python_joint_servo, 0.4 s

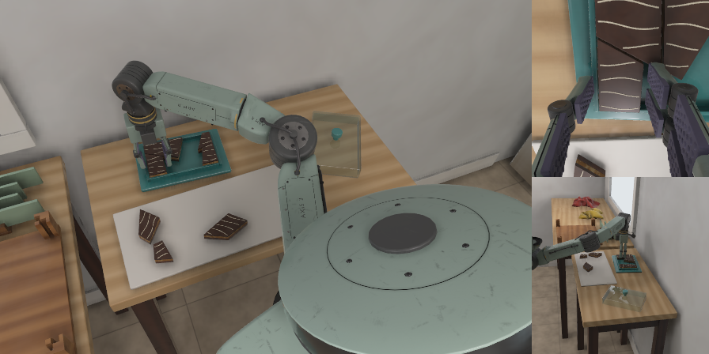R joints 37 112 -91 75 -69 95 54, 816 22 50, 0 0 -100, -27 -96 0, 51. Torso joints 582. Base. Camera 62 224 888, 51 -37 -78, -58 -82 2
arm.servo_j([0.648, 1.952, -1.591, 1.303, -1.198, 1.650, 0.940])
arm.gripper.move(0.051)
torso.move(0.582)
base.move(0.000, 0.000, 0.000)

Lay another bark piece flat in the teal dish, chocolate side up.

arm.servo_j([0.683, 2.001, -1.513, 1.407, -1.153, 1.688, 1.159])
torso.move(0.581)
